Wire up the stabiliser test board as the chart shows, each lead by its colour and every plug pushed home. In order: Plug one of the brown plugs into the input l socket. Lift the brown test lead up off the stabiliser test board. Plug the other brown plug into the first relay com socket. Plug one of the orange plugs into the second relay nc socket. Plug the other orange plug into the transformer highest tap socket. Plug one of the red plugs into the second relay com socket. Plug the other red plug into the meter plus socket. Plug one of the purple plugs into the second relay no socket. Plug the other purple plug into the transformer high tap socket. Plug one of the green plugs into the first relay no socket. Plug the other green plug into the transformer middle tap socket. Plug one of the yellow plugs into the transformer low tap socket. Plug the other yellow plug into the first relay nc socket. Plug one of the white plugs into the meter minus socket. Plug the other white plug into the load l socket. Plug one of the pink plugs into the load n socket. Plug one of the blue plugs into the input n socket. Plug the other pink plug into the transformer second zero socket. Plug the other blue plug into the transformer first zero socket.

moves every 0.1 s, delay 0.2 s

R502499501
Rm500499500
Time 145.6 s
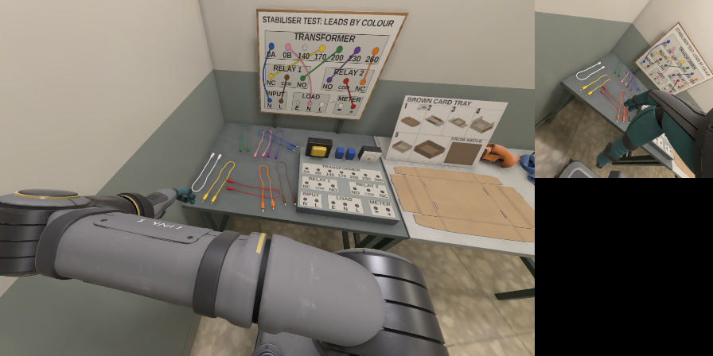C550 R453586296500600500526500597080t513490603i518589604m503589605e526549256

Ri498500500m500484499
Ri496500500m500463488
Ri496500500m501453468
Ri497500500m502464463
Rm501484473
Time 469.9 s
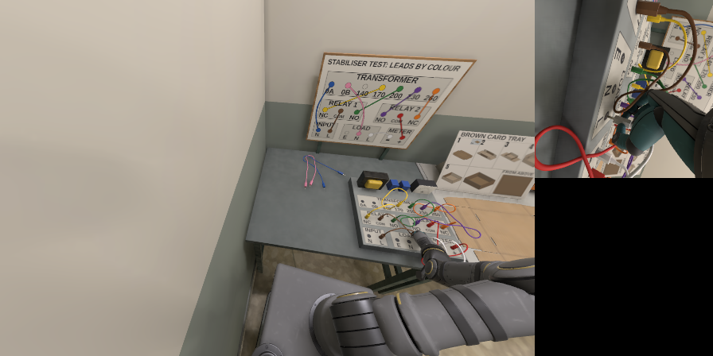C550 R658673318579557522474500596001t514529590i515547592m506538553e601574261

R498502498
R497502498
R497502498
R498503498
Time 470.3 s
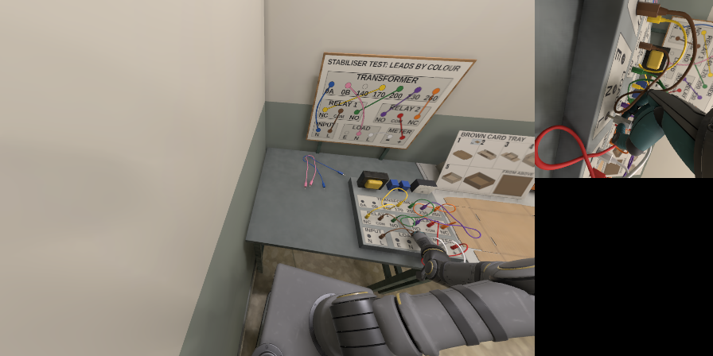C550 R658674318579557522474500596001t514529590i515547592m506538553e601574261

R499504499
R499505499t502512494i503486491
R499505500
R500505500
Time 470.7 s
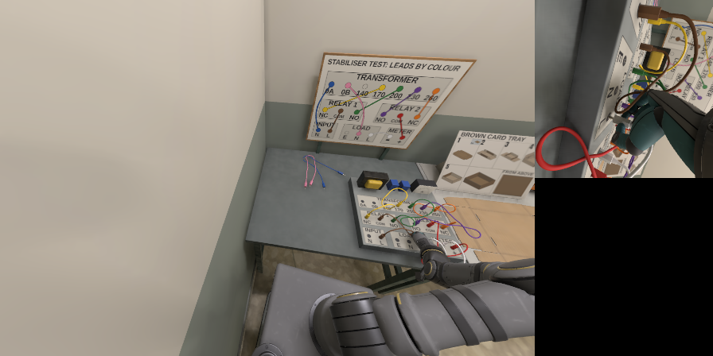C550 R657674318579557522474500596001t515529590i515547593m506538553e602575261

hold
hold
hold
hold
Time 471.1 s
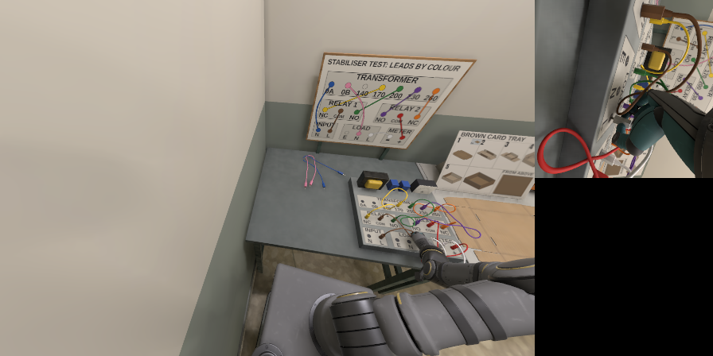C550 R657675318579557522474500596001t514529590i515547593m506538553e602575261

hold
Rt503517490i504482487
R499503500t503520488i505480484
R499504500i505479484
R499506500t504520488
R499507499
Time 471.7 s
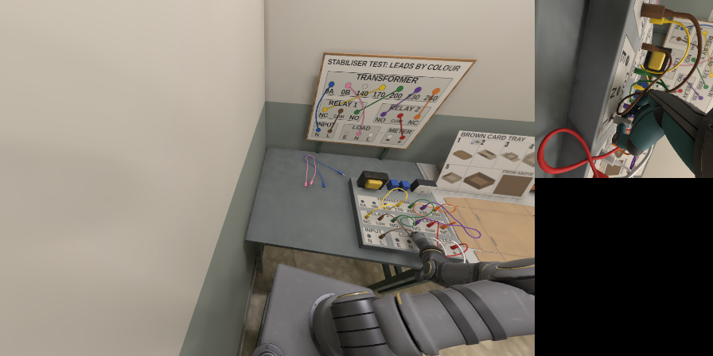C550 R657675318579557522474500596001t514529590i515547593m506538553e602576261

R499508499
R498508499
R498508499
R498507499
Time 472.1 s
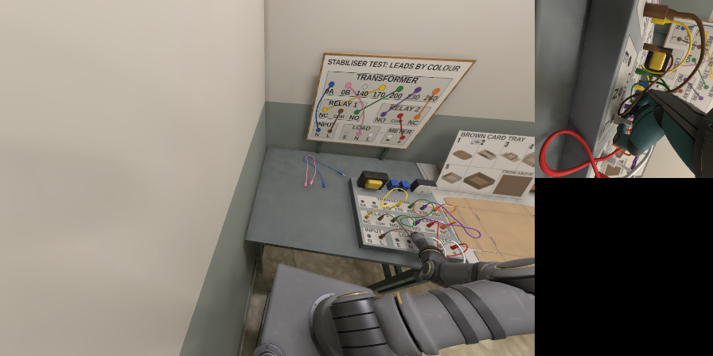C550 R658676318579557522474500596001t513529590i515547592m506538553e603577262

hold
hold
R499501500
R500498501500500500500t504514492i503486489m500499502
R500497501t502502498i500499496m500500505
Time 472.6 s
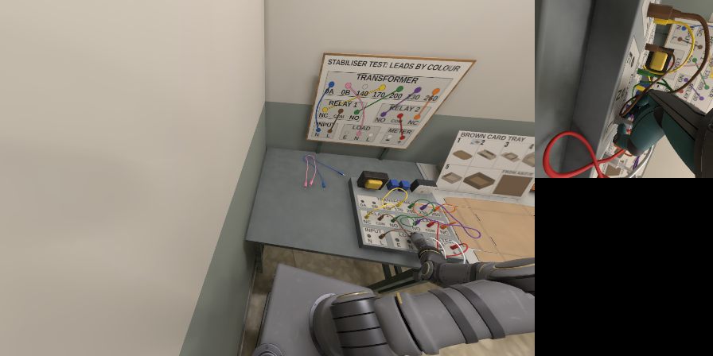C550 R658677318579557522474500596001t513529590i515547592m506538553e603577262

Rt501494501i499509499m500498507
R499498500t501492502i499511500m500499507
R497497500t501492502i499510501m500499504
R493493498t500496500i499504500m500501503
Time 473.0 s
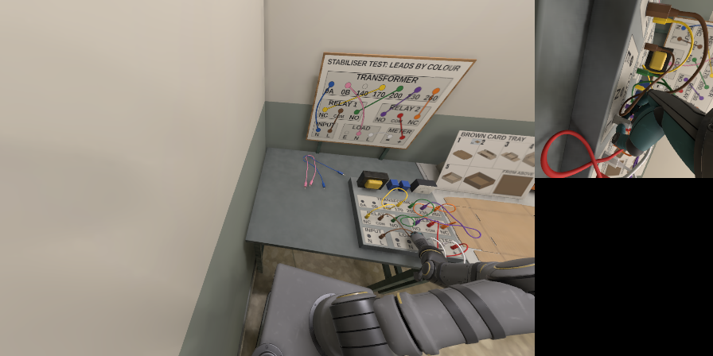C550 R658676318579557522474500596003t514527590i515549591m506537557e603577262

R488487496t500499499
R481477493t500501499i500499500
R477466493
R478452497
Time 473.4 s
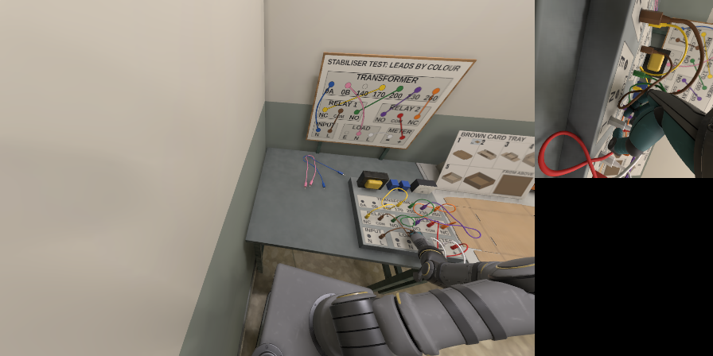C550 R655674317579557522474500596014t514521591i514558591m506537562e601574261

R481442503
R487442509
R492448512
R497462511
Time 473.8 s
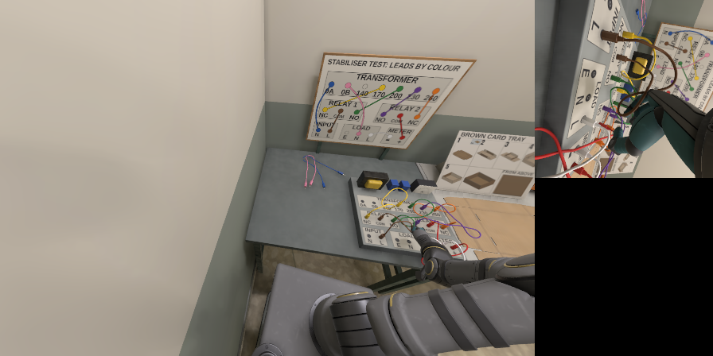C550 R648658316579557522474500597013t515522591i514557592m506537563e589560259

R500474508
R501486504
hold
hold
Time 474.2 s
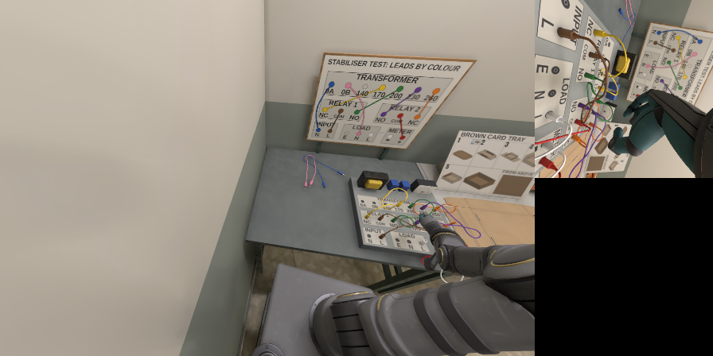C550 R646643319579557522474500596013t515522591i514557592m506537563e576552258

hold
hold
B503500500
B514501500
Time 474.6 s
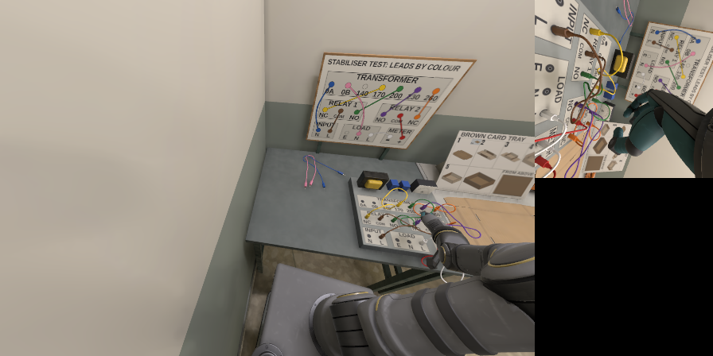C550 R646641320579557522474500596013t515522591i514557592m506537563e575552258

B528502501
B542503501
B552503501
B558503501
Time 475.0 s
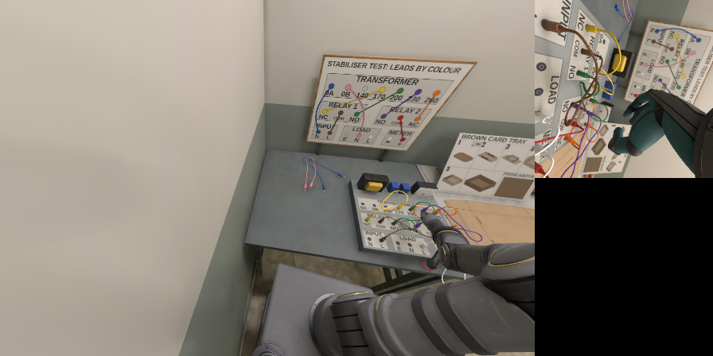C550 R646641320579557522474499596013t515522591i514557592m506537563e576552260

B559504501
B556504501
B549503501
B539502500
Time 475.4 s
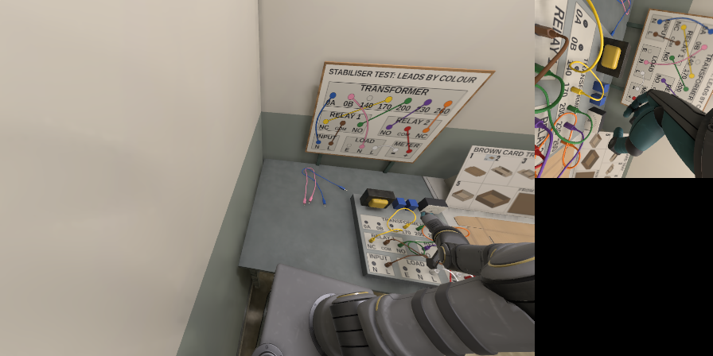C550 R645642320579557522474500596013t515522591i514557592m506537563e575552258

B526502500
hold
hold
hold
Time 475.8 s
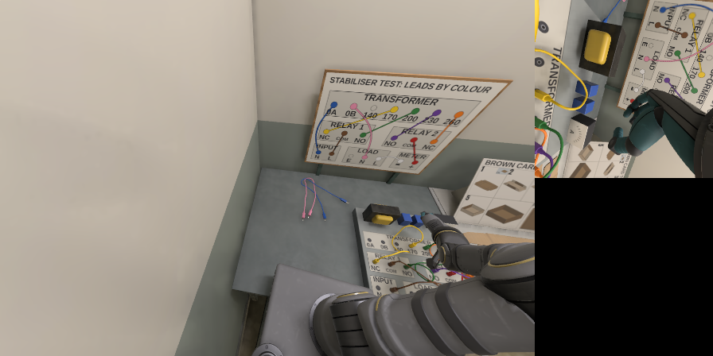C550 R645642319579557522474500596013t515522591i514557592m506537563e575552257

hold
hold
hold
hold
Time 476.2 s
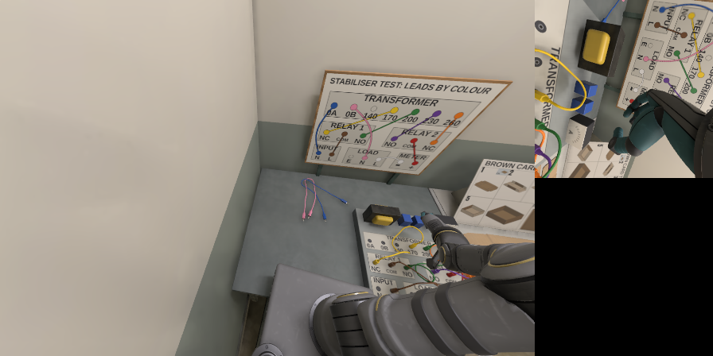C550 R646641320579557522474500596013t515522591i514557592m506537563e575552258

R486499507499498504500
R471499515497495509500
R456500523495491515500
R448502527493488520500
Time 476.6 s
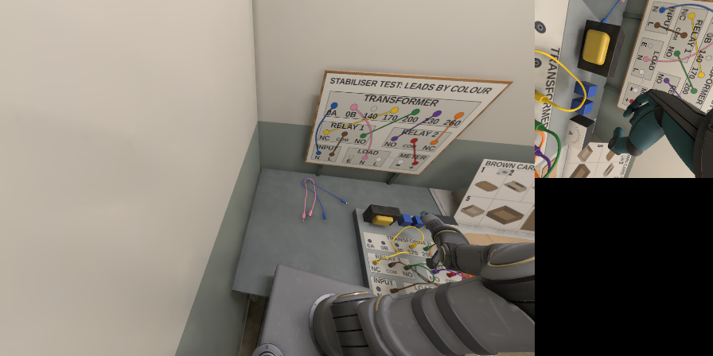C550 R644641320578558522473499596013t515522591i514557592m506537563e574552258

R443504530490486524500
R441506531488485527500
R442507531486484527500
R444508530484483528500
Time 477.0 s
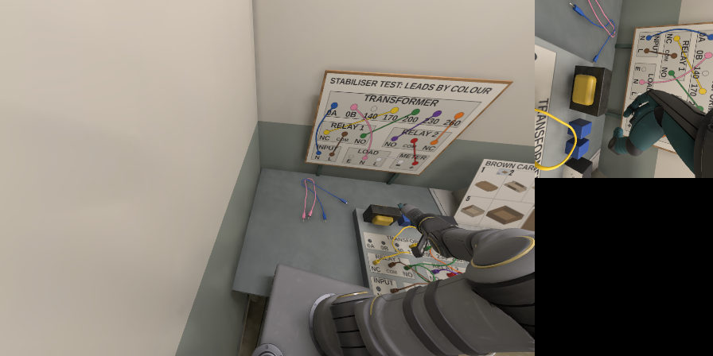C550 R626642330560575527460499592013t515522591i514557592m506537563e568549259

R445509529482483527500
R446510529480483526500
R446512530479483525500
R447515530478484523500
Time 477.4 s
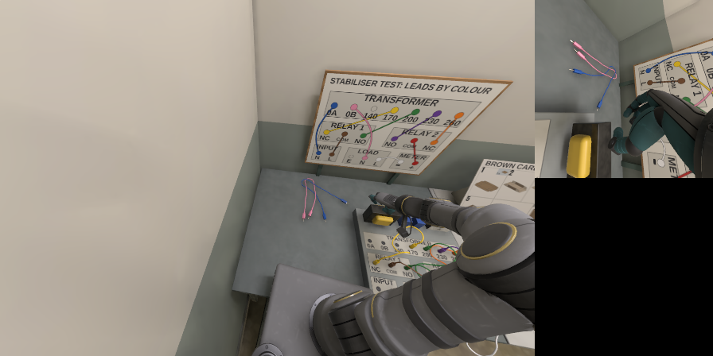C550 R604646340526595519442499582013t515522591i514557592m506537563e571551265

R448522529478484522500
R448530529477484521500e511543559
R451539528478485519500e502553565
R455546526479486516500e490560564
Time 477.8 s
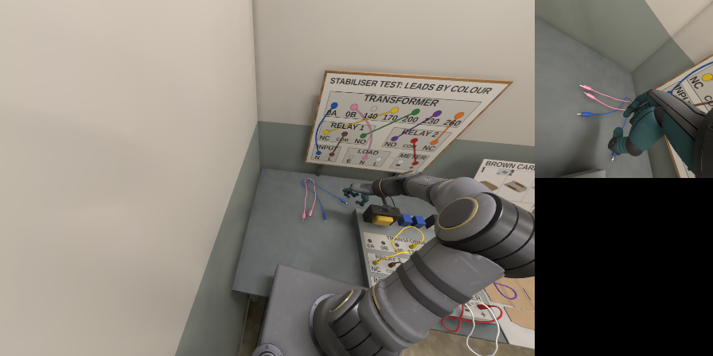C550 R583651350495600495426500568013t515522591i514557592m506537563e578560280

R463548521482488512500e486563555
R470546516486491509500e487561542
R479538511492495505500e488546527
R485529507497498502500e489530517
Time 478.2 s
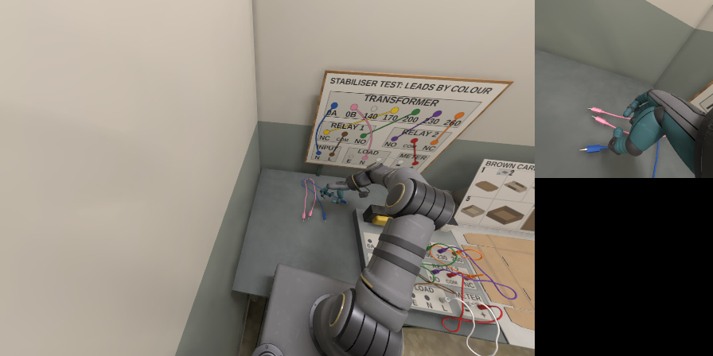C550 R566666358478591465415500553013t515522591i514557592m506537563e577581303

R492516504
R497507502
hold
hold
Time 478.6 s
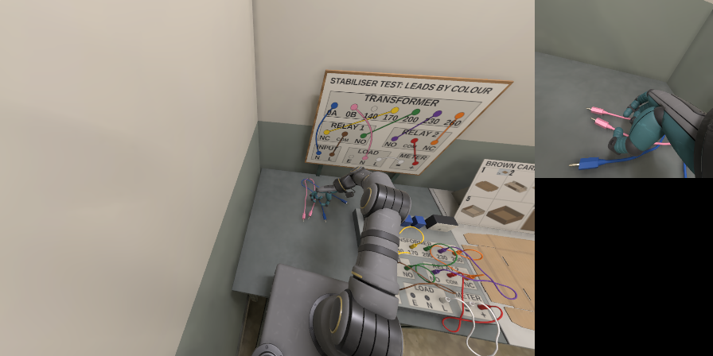C550 R559678361476587457413500549013t515522591i514557592m506537563e573594310

hold
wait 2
R500499499
hold
hold
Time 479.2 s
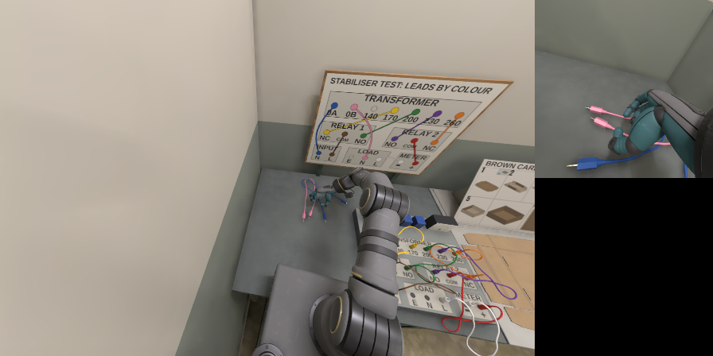C550 R559678362476587458413500549013t515522591i514557592m506537563e573594311

R501499500
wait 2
R495506494500499500500
R489513488500498500500
R485518484500497500500
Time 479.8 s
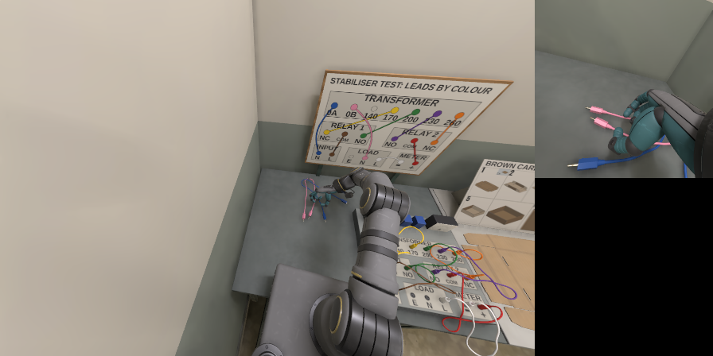C550 R559678362476588458413500549013t515522591i514557592m506537563e573594310

R486520484500497500500
R489519488
R493518493
R497514496
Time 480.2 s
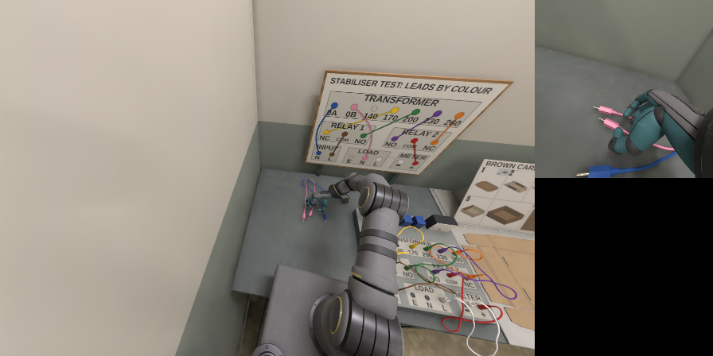C550 R555684357478587457411500546013t515522591i514557592m506537563e571594311

R500509498
R501506499
R501505500
R501504500
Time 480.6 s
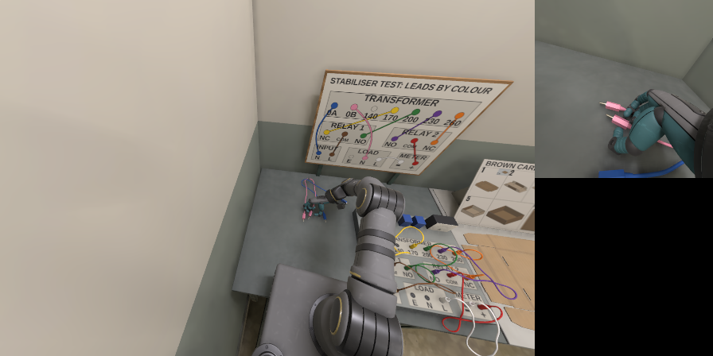C550 R553690355478587457411500546013t515522591i514557592m506537563e571596312

hold
hold
Rt500502500i500497500
Rt500504500i500495500
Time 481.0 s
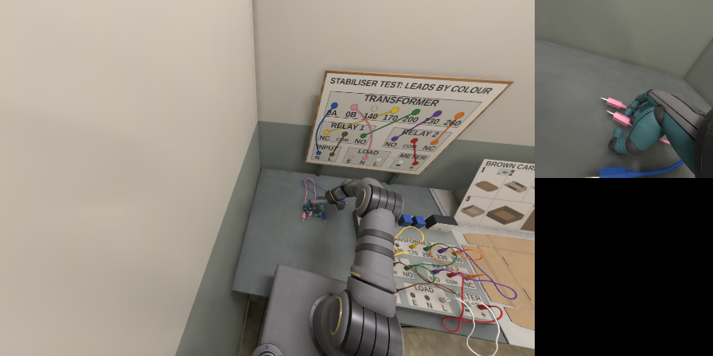C550 R553691355478587457411500546013t515522591i514557592m506537562e571597312

hold
Rt500503500i500499500
Rt500503500i500501500
hold
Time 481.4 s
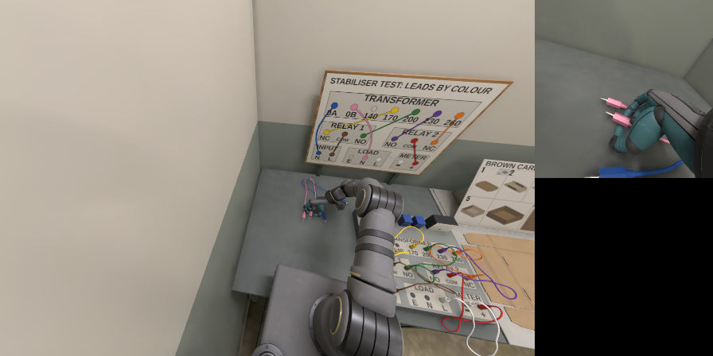C550 R553691355478587457411500546009t515524591i515554592m506537562e571597312

Rt500502500
Rt500503500
hold
hold
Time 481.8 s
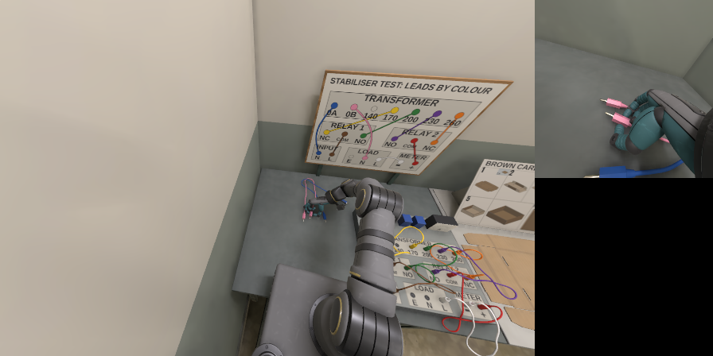C550 R553691355478587457411500546006t515527591i515555592m506537562e571597312

hold
Rt500502500
hold
Rt499503500
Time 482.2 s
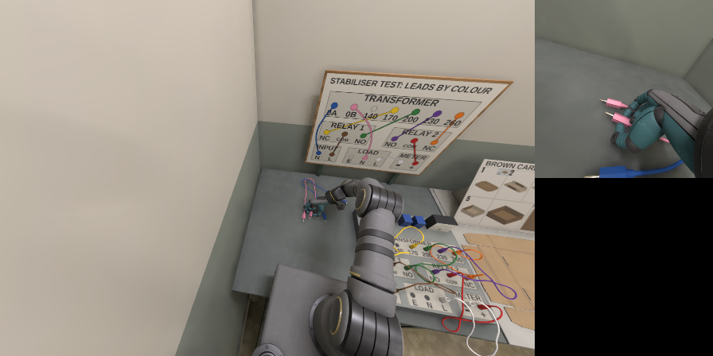C550 R553691355478587457411500546004t515529591i515555592m506537562e571597312

hold
Rt500502497i501495498m500500499
Rt501507495i502490496m500500497
Rt501511493i502487494
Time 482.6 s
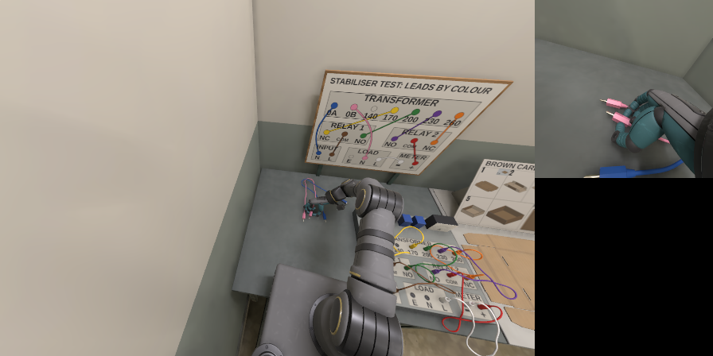C550 R553691355478587457411500546003t515530591i515555592m506537562e571597312

Rt500507497i501493497m500500497
Rt500503499i500497499m500500497
hold
R500498500m500500497
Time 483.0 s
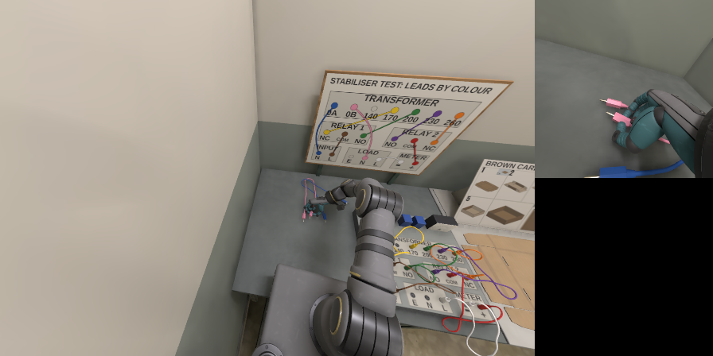C550 R553691355478587457411500546000t515531590i515551590m506537559e571597312

R500497499t501505498i501496499
R500495499
R501494500m500500498
R501493500
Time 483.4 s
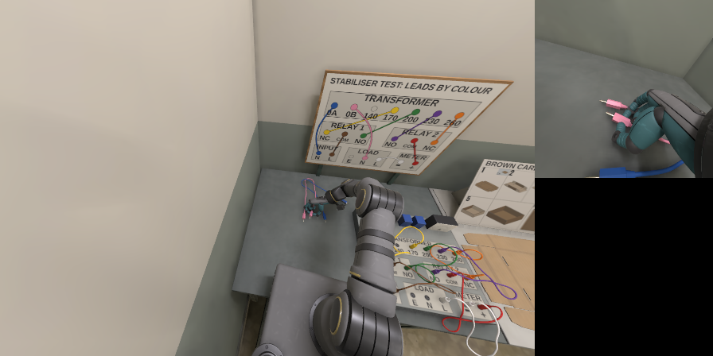C550 R553690355478587457411500546001t515530590i515551591m506537556e571597312

R500492500
Rm500501498
hold
hold
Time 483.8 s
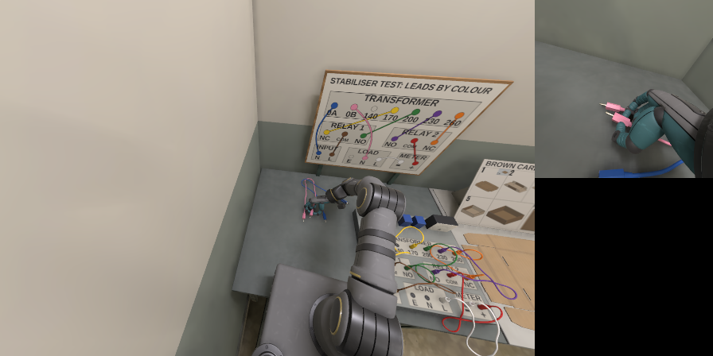C550 R553688355478588457411500546001t515531590i516551591m506537554e571595311

R502486497
R505471493e503474489
R513457484504502498500
R520450474508504496500t501507497i501494498
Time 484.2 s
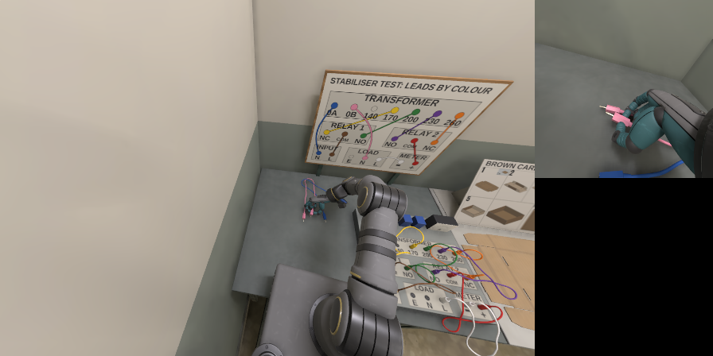C550 R553685354478587457411500546001t515531590i516551591m506538553e571593311

R529448463512506494500t501508496i501493497
R535448456514507492500t501509495i501492496
R541453452515507490500t501510495i501491496
R544457450516508489500t501511494
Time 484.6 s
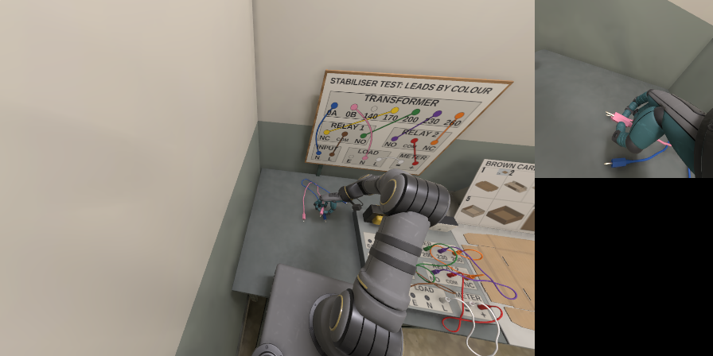C550 R561668345481593468414500551001t515531590i516551591m506538553e572574300

R546463449517509488500t502512493i502490495
R548467449517509487500
R550472449517509485500
R552476448518510484500
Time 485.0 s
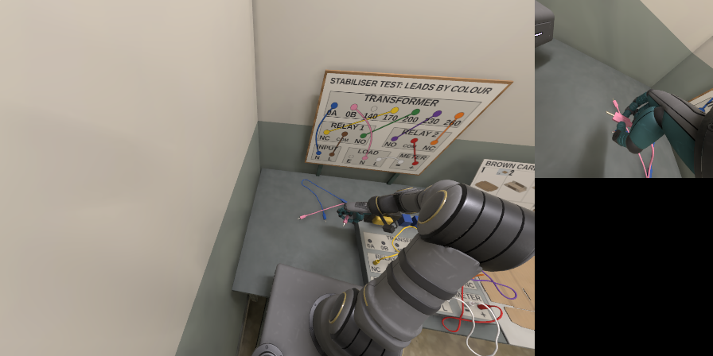C550 R578653328492599491420499560000t515532590i516551591m506538552e568555279

R553481446518511483500
R554486445518511482500
R554492445517510482500
R553498446516510482500
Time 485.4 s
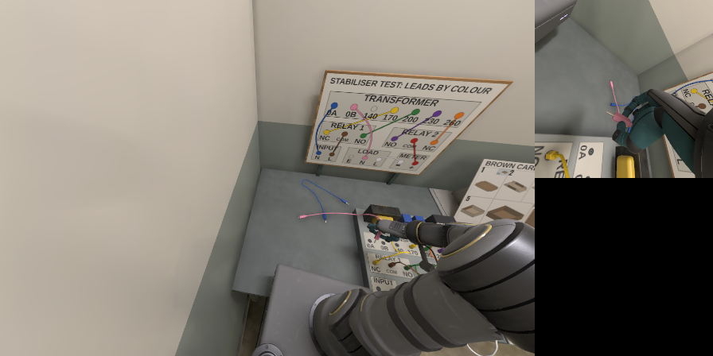C550 R597645309513598514428500570000t515532590i516551591m506538552e560547261

R553502446515511481500
R554503447514511481500
R555495450513510480500
R555489456512510481500
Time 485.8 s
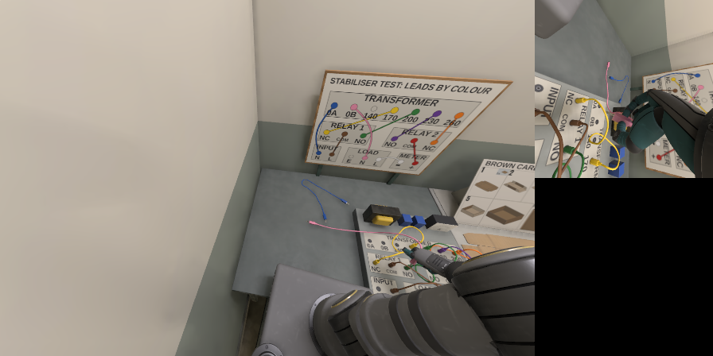C550 R617643290537588530438499578000t515532590i516551591m506538552e561547256

R547498469511509481500
R536517482510509483500e535514497
R520540493508508484500e543521498
R508555498507507487500
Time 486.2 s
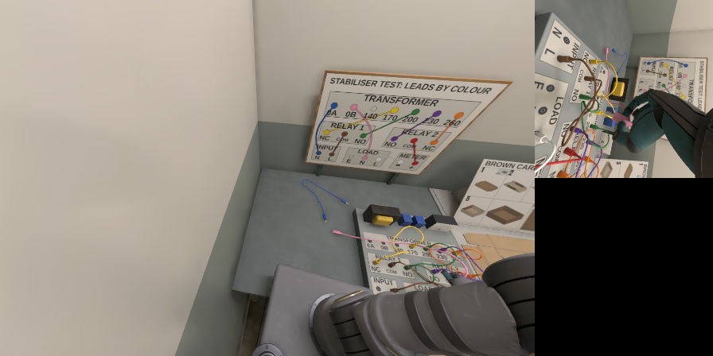C550 R636642276559571537447499585000t515532590i516551591m506538552e571550255

R501558500504505491500
R499553501502503495500
R498541502
R498530502500501499500
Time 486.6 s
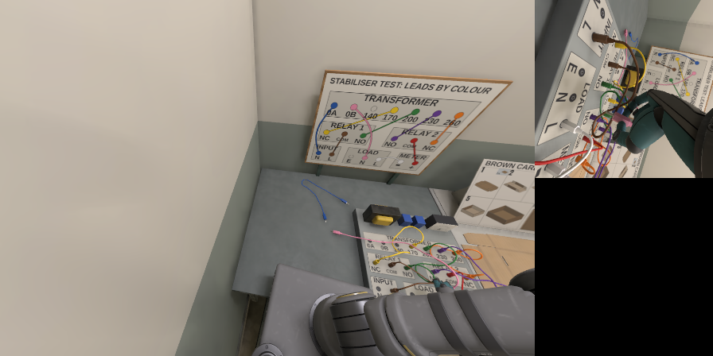C550 R640660275572559538454500589000t515532590i516551591m506538552e588559255

R499517501t501509495i500491496
Rt501505498i500494498
Rt500504498i500496498
hold
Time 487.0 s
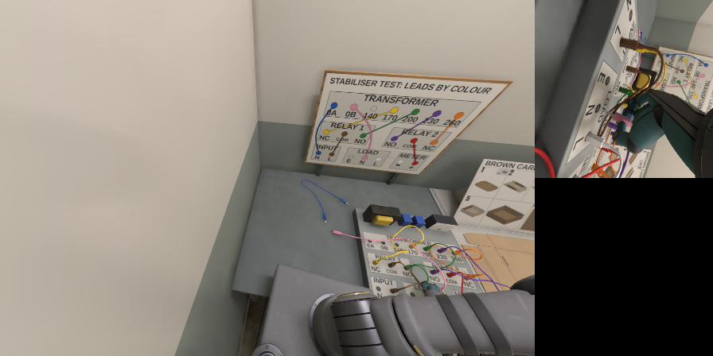C550 R640670275573557537455500589000t515532590i515551591m506538552e597568255

hold
hold
hold
R500500502
